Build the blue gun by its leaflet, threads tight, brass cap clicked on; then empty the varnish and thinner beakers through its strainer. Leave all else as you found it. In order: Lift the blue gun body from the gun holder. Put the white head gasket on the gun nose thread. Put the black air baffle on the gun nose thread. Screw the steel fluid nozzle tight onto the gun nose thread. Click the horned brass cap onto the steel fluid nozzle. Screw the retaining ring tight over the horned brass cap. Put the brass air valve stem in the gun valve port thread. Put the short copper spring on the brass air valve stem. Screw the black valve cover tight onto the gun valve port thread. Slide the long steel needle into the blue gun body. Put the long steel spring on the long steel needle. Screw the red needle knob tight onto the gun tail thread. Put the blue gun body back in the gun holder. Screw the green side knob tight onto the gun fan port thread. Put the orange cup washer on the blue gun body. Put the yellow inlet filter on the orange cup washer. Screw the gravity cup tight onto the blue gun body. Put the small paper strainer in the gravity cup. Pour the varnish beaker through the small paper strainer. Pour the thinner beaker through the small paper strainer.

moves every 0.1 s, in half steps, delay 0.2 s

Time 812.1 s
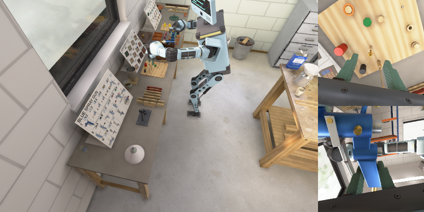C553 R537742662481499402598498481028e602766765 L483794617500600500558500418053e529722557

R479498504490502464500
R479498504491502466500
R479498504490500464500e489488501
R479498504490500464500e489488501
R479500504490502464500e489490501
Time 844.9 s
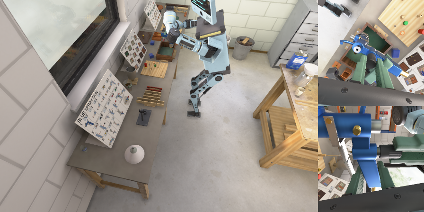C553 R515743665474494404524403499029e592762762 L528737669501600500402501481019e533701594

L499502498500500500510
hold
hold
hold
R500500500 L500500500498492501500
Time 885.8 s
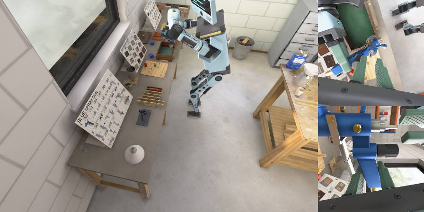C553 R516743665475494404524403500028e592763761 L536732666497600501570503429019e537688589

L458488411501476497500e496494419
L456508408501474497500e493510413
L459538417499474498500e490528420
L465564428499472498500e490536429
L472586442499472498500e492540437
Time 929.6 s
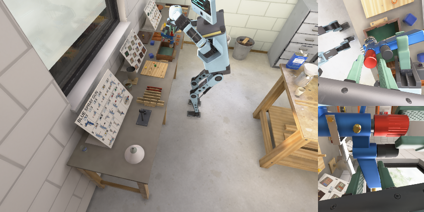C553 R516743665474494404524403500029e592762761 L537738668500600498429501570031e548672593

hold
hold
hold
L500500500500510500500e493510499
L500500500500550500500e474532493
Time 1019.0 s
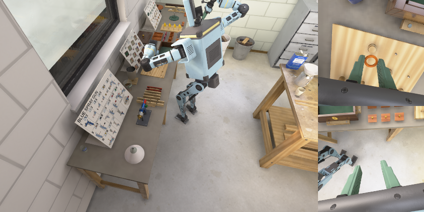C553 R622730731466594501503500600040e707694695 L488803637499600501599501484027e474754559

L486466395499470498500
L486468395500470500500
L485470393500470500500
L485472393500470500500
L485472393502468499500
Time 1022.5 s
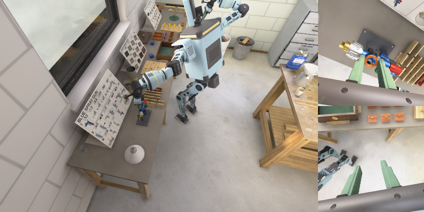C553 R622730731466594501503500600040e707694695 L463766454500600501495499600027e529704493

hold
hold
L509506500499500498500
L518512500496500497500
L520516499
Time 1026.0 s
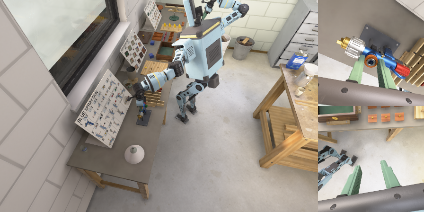C553 R622730731466594501503500600040e707694695 L467773454502600499496501600027e533705492

hold
L500502500
hold
L500502500500500500510
L500502500500500500509
hold
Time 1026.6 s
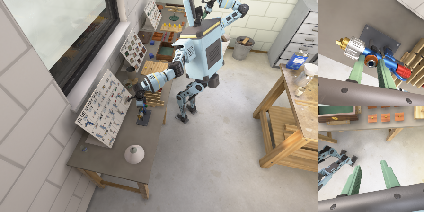C553 R622730731466594501503500600040e707694695 L467774454502600499496501600028e533705492

hold
L500496500
L499474503500502500500
L499452512500506500500
L501450536500512500500
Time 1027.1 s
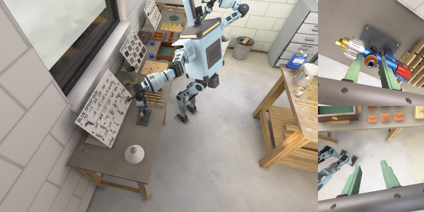C553 R621730731466594501503500600040e707694695 L467773454502600499496501600036e533704492

L502460564500518500500
L501474589500524500500
L499486602502526499500
L498496609502528499500
L499502611502528499500
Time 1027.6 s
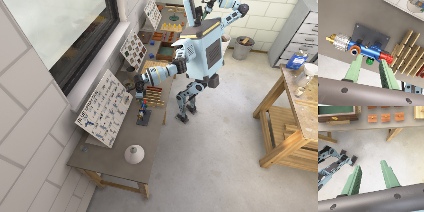C553 R622730731466594501503500600040e707694695 L467763470501600498512502599036e541696494

L501506610503528501500
L500508608503526501500
L500512608502526499500
L499516611502528499500
L499518611500528500500
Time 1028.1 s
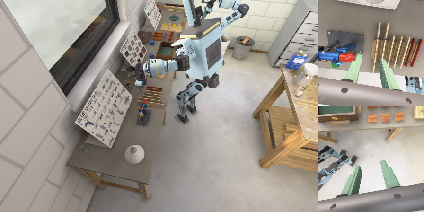C553 R622730731466594501503500600040e707694695 L467764500501600499537501593036e542693495

L500520608501526502500
L499520606503526501500
L499522606502528499500
L500522608502528499500
L500524608500528500500
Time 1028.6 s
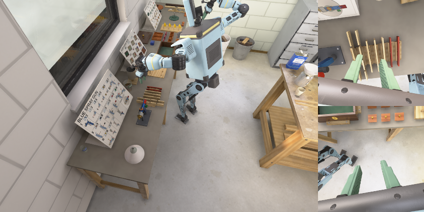C553 R622730731466594501503500600040e707694695 L468769529501600499560500580036e532694496

L500524608500528500500
L501524606502526499500
L499524606503526501500
L499526606501528502500
L501528606500528500500
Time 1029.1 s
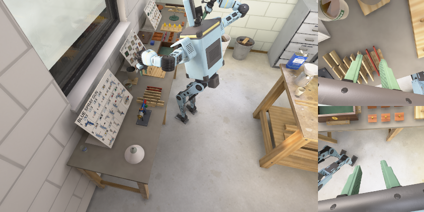C553 R622730731466594501503500600040e707694695 L468776559501600500578500562036e512702501

L501528606500528500500
L499528606500526500500
L501530606500526500500
L501532606500528500500
L501534606500528500500e443590590
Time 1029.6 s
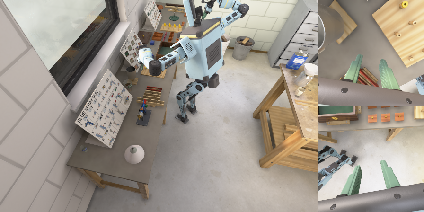C553 R622730731466594501503500600040e707694695 L468783588501600500592500540036e488727516

L500538604501528502500
L501540597501526502500
L502544578500524500500
L500544556500518500500
L500540530501510502500
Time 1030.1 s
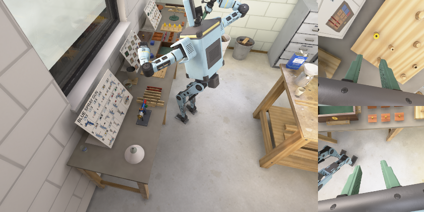C553 R621730731466594501503500600040e707694695 L468795617501600500599499514036e477748541

L500532509501504502500
L500516500
hold
hold
L502500499
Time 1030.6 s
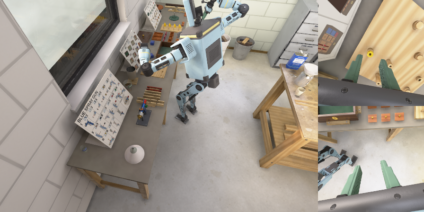C553 R622730731466594501503500600040e707694695 L468801621500600500600500509036e477752544

hold
L499508498500500500494
L497520499
L497530499
L499532498500500500497
L499530498
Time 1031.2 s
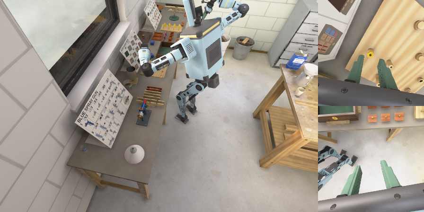C553 R622730731466594501503500600040e707694695 L468805621500600500600500509030e477753544

L500526500
L500520500
hold
L500502500
hold
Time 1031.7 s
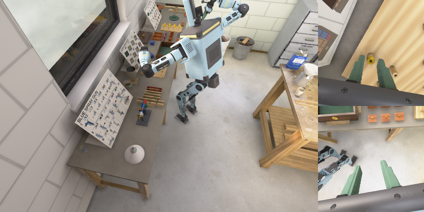C553 R621730731466594501503500600040e707694695 L468811620500600500600500509027e478755544

hold
L500500500500500500492
hold
L500500500500500500492
L500500500500500500492
L500500500500500500494
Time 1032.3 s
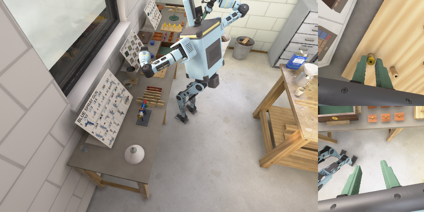C553 R621730731466594501503500600040e707694695 L468811620500600500600500509015e478755544

hold
L500490500500500500494
L500474500
L499460494
L500454482500496500500
L501454459500492500500
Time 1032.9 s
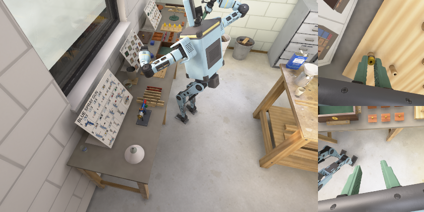C553 R621730731466594501503500600040e707694695 L468806620500600500600500509014e478753543

L499454428500490500500
L498456406499488498500
L498460397499486498500
L497462395499486498500
L497464395501486497500
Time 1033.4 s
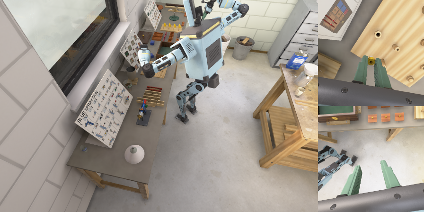C553 R621730731466594501503500600040e707694695 L467794600500600500598500519014e483738525

L498466393502486499500
L498468393500486500500e574390439
L498468393500486500500e581402449
L498470393500486500500e583416459
L497470391500486500500e584426467
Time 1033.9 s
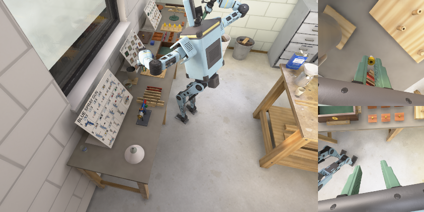C553 R622730731466594501503500600040e707694695 L467786574500600500595500530014e502709506

L498470393499486498500e579442475
L498472393499486498500
L497472391500486500500
L498472393498486501500
L498472393497486499500
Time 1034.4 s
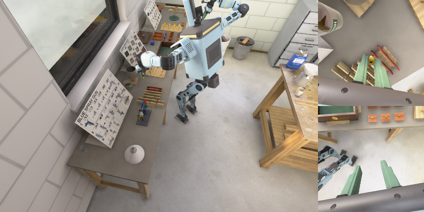C553 R621730731466594501503500600040e707694695 L466777542501600500590499544014e524694499

L498474393499486498500
L500474392500486500500
L499474390498486501500
L498474393498486501500
L498476393500486500500
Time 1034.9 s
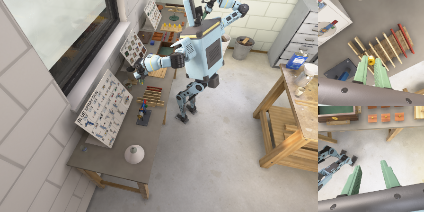C553 R621730731466594501503500600040e707694695 L466770515501600500584499554014e537690497

L499478390499486498500
L497478391497486499500
L497478391498488501500
L498482393498488501500
L499484390497486499500
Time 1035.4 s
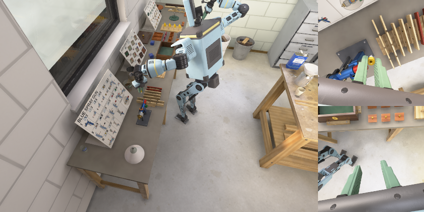C553 R622730731466594501503500600040e707694695 L465763485502600499576499565014e539692495

L497492400497486499500
L498502418498490501500
L499514442498492501500
L499520471
L499518489
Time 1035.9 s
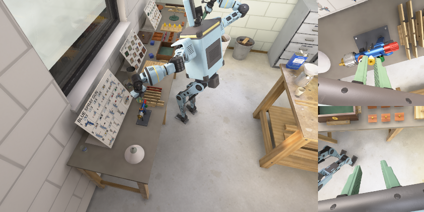C553 R621730731466594501503500600040e707694695 L465761459502600499568500573014e532699494

L499510498
hold
hold
hold
hold
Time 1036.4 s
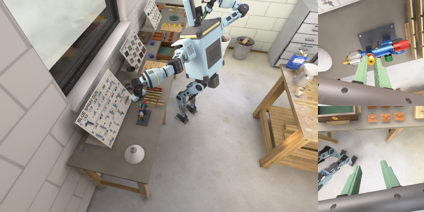C553 R622730731466594501503500600040e707694695 L465764456502600498568500574014e531700494

L504504495
L511506490502500499500
L513508486
L511508490
L506504495
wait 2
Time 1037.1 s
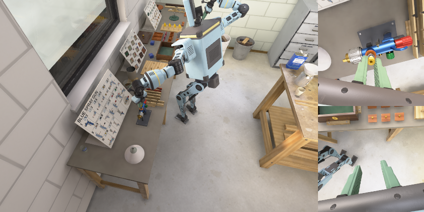C553 R622730731466594501503500600040e707694695 L467766454502600499567499574014e532701493

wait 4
L502502499
hold
L499504498
L500506500
L500510500
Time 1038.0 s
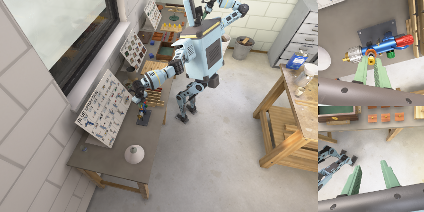C553 R622730731466594501503500600040e707694695 L468766454502600499567499574014e532701493

L500512500
L500516500
L500518500
L500514500
hold
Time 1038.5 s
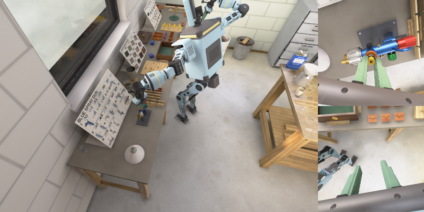C553 R622730731466594501503500600040e707694695 L468770454502600499567499574014e532703493

L500502500
hold
L500502500500500500540
L500502500500500500540
L500502500500500500540
L500500500500500500540
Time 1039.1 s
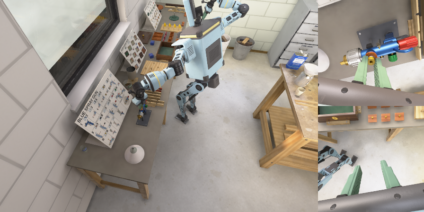C553 R622730731466594501503500600040e707694695 L468770454502600499567499574028e532703493

L500500500500500500540
L500500500500500500540
L500500500500500500538
hold
hold
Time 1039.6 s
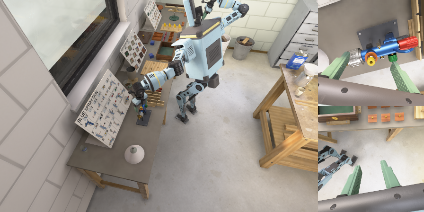C553 R622730731466594501503500600040e707694695 L468770454502600499567499574100e532703493

hold
L500496500
L497478508500496500500
L493460522500492500500
L486458550500486500500
L480470578500482500500
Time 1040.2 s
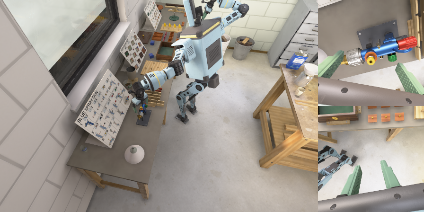C553 R621730731466594501503500600040e707694695 L467767455502600499566500575110e533701493

L473480595500478500500
L470486603502476499500
L470490606503476501500
L470494608501476502500
L470496608500476500500e478474518
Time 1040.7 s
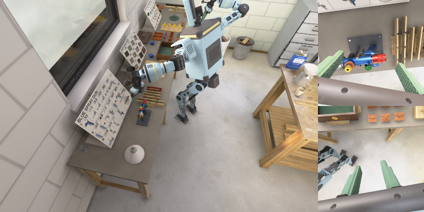C553 R621730731466594501503500600040e707693695 L460761481501600499549500587110e534692496

L470498608502476499500e470476520
L470500606502476499500
L470500606503476501500
L470500608501476502500
L470500608500476500500
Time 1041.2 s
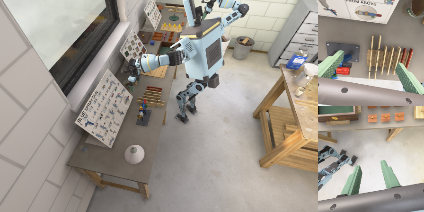C553 R621730731466594501503500600040e707694695 L452760511501600499527500596110e526686501

L470500608502476499500
L470502606502476499500
L470502606501476502500
L470504608501476502500
L470504608500476500500
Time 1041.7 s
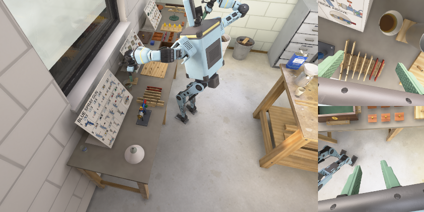C553 R621730731466594501503500600040e707694695 L444761540501600499505501600110e512687508

L471506605500476500500
L472512598503476501500e440522540
L476516592503478501500e445512547
L477526577501482502500
L482540561501484502500
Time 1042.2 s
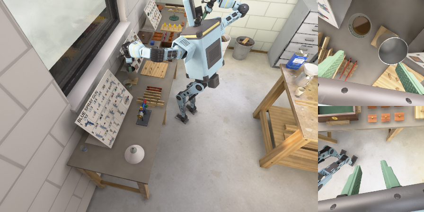C553 R621730731466594501503500600040e707693695 L437763565501600500484500599110e495692519

L488544538501488502500
L494536514501494502500
L496522502
L500510500
hold
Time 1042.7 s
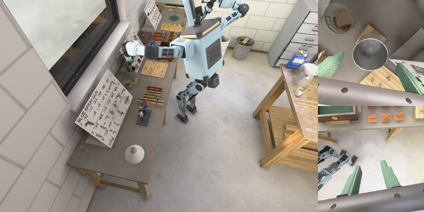C553 R621730731466594501503500600040e707693695 L434773576500600500474500596110e488694526

hold
L500502500
L502512499
L506524499
L506528499
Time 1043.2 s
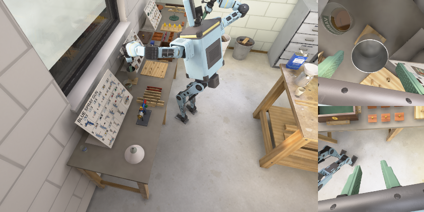C553 R622730731466594501503500600040e707694695 L434775576500600500474500597110e488695526

L503528501
L501528502
L500526500
L500524500
L500522500
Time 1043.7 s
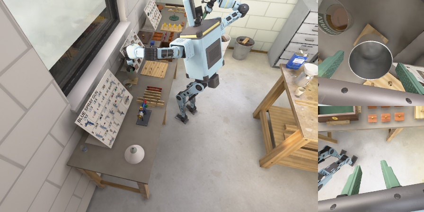C553 R621730731466594501503500600040e707694695 L435782576500600500474500597110e487698526

L500514500
hold
L500500500
hold
L500500500500500500460
L500500500500500500460
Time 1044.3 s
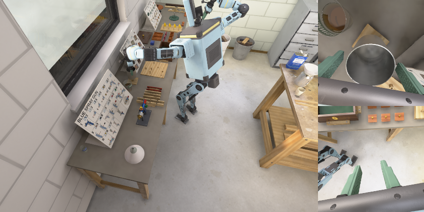C553 R622730731466594501503500600040e707694695 L435785576500600500474500597110e486699526

L500500500500500500460
L500500500500500500460
L500498500500500500490
L500484500500500500490
L500466500500500500490
